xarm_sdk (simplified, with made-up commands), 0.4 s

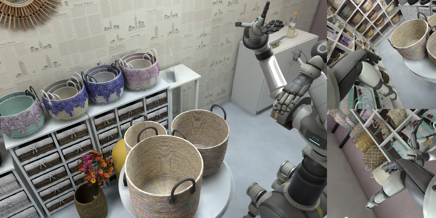R 346 -261 1645, 15 34 93, 50 78 -37, 81, tips 13 -10 103, 18 89 104, 3 90 105, -11 90 102, -24 88 86. L 427 -62 1396, 0 0 -100, -100 0 0, 81, tips 13 10 103, 18 -89 104, 3 -89 105, -11 -90 102, -24 -88 86. Camera 1154 306 1935, -41 -67 -61, -84 54 -3
right.set_servo_cartesian([345.8, -260.7, 1645.3, -21.7, -3.3, -31.1])
right.set_gripper_position(850)
right.move_thumb(12.6, -10.4, 103.3)
right.move_index(17.7, 89.0, 104.3)
right.move_middle(3.3, 89.6, 105.3)
right.move_ring(-10.5, 89.9, 102.2)
right.move_little(-23.7, 87.9, 85.8)
left.set_servo_cartesian([426.6, -62.0, 1395.6, 180.0, -0.1, -89.9])
left.set_gripper_position(850)
left.move_thumb(12.6, 10.3, 103.3)
left.move_index(17.7, -89.0, 104.3)
left.move_middle(3.3, -89.5, 105.3)
left.move_ring(-10.5, -90.1, 102.1)
left.move_little(-23.6, -87.9, 85.7)

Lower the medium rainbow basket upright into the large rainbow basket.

right.set_servo_cartesian([432.6, -329.2, 1584.4, 12.5, 50.5, 3.1])
right.move_thumb(12.5, -10.3, 103.3)
left.set_servo_cartesian([427.2, -61.9, 1395.4, 179.9, -0.1, -89.9])
